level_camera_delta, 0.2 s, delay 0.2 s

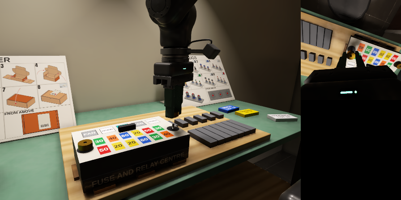R 58 138 426, 0 100 0, -61 0 -79, 26. Camera 270, 0 25 97, 100 0 0

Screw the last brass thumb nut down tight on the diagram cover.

R501507499500500500474
